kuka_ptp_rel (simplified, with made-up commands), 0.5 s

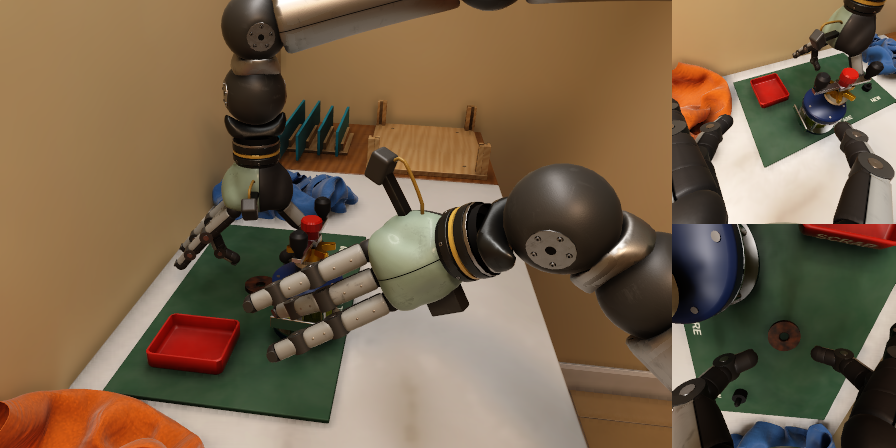R joints 88 26 -108 50 -74 10 103, 668 -297 51, 0 0 -100, 98 22 0, 53, tips 0 -36 133, 23 103 129, 0 35 135, -23 103 129. L joints 6 -3 -46 117 30 -64 74, 544 -99 155, 74 -41 -54, -48 -88 0, 112, tips 0 66 145, 23 -102 129, 0 -64 147, -23 -102 129. Torso joints 802. Base. Camera 486 369 447, 10 -89 -44, -99 -13 3

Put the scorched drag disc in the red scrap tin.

R: PTP_REL {A1 -2.90, A2 -1.93, A3 -0.64, A4 -4.10, A5 2.38, A6 0.30, A7 -1.44}
R: GRIP(53.6)
L: PTP_REL {A1 0.01, A2 0.01, A3 -0.04, A4 0.01, A5 0.05, A6 0.00, A7 -0.02}
L: GRIP(112.9)
